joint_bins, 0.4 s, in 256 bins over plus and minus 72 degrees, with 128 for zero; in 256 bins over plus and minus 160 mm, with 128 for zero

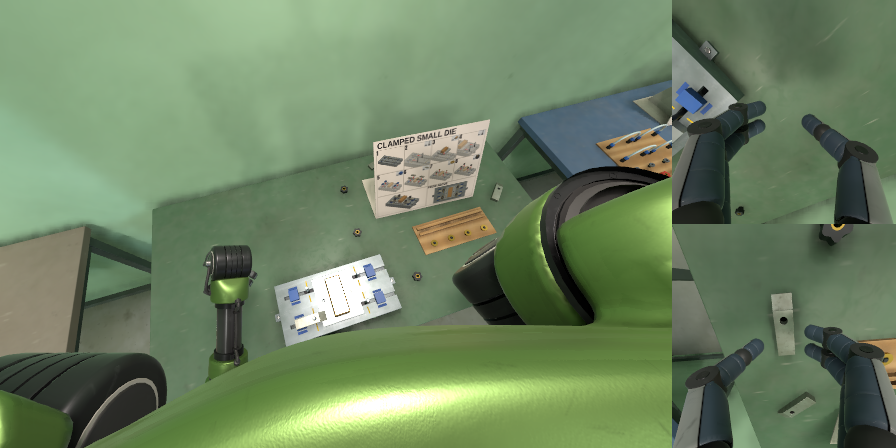R joints 72 30 64 -12 -55 -161, 261 -826 66, 0 0 -100, -5 100 0, 44, tips 0 -31 145, 12 31 146, -12 30 147. L joints -15 -23 136 -35 -93 -124, 338 217 129, -1 0 -100, 65 76 -1, 40, tips 0 29 146, 12 -28 147, -12 -28 147. Torso joints 731. Base. Camera 91 -18 856, 42 -11 -90, -25 -97 0

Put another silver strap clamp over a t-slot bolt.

128 128 126 128 130 129 91 128 128 128 128 128 128 128 128 128 128 128 128 128 128 128 80 128 128 128 128 128 128 128 128 128 128 128 128 128
